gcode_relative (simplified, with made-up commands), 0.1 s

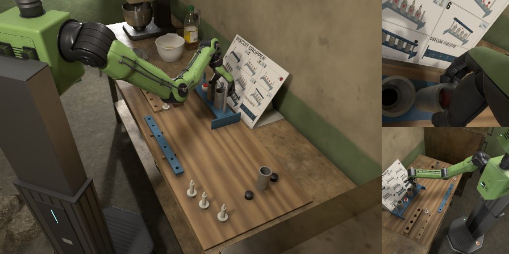R 519 -450 149, -22 18 -96, 23 -95 -23, 49, tips 14 16 124, 24 81 125, 6 78 125, -10 40 65. Base. Camera -622 -697 969, 71 24 -66, 32 -95 0

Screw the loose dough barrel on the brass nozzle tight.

G91 G1 X0.0 Y0.3 Z0.1 A-1.3 B2.8 C11.5 S53.0
M100 (middle) -0.2 1.1 0.1
